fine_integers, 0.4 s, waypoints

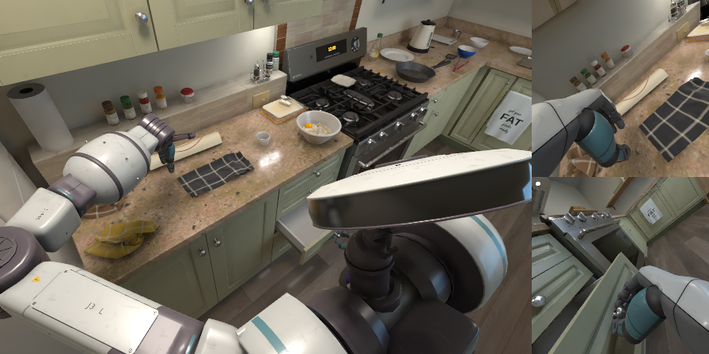R 448 -590 500, 97 5 -25, 5 -100 0, 22, tips 22 36 152, 31 77 154, 6 79 154. L 829 96 1099, 1 0 -100, -98 18 -1, 34, tips 21 -31 154, 30 -85 154, 6 -85 154. Base. Camera 32 287 1796, 55 -45 -71, -60 -80 4
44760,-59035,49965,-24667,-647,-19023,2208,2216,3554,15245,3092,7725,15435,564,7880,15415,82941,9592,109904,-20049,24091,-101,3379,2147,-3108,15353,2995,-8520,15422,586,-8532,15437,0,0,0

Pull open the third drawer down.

43362,-59003,49961,-24657,-725,-18972,736,2506,6631,14081,2950,5743,14718,640,6838,14999,82919,9618,109929,-20048,24088,-106,3408,2144,-3120,15353,2998,-8526,15420,584,-8526,15440,-18,5,-4
